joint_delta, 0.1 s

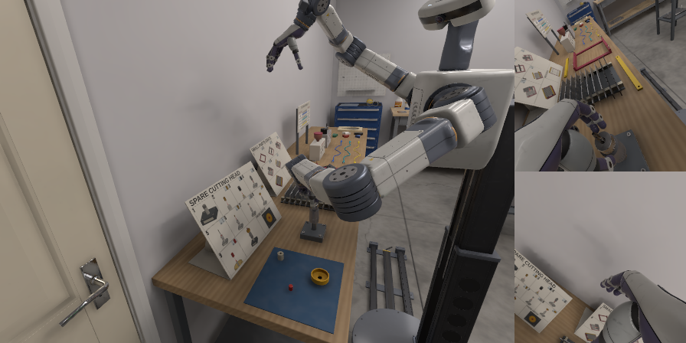R joints 121 12 -77 74 -99 100 -119, 564 3 648, 0 0 -100, 100 0 0, 96, tips 15 -12 123, 21 106 124, 4 106 125, -13 107 122, -28 104 102. L joints 60 44 -83 103 93 -53 -32, 429 76 141, -18 -1 -98, -10 99 1, 41, tips 15 -18 125, 23 -74 125, 6 -75 125, -10 -41 65, -22 -40 58. Torso joints 901. Camera 292 946 630, 37 -85 -37, -93 -37 -5

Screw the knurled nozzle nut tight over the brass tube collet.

R500501500501500500500500 L420543559592275557824500t500500500i500500500m499500500r500500501l501500501
